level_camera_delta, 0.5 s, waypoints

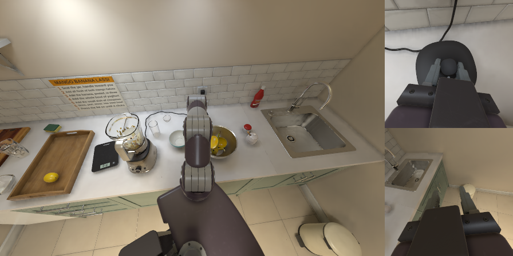R 629 476 -93, 78 47 41, 47 0 -88, 51. L 57 769 749, 16 72 67, 97 0 -24, 40. Base. Head 62 52. Camera 1776, 0 79 62, 100 0 0

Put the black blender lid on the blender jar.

R500500500500500500500 L468372464500470499490 B500500500 E500500
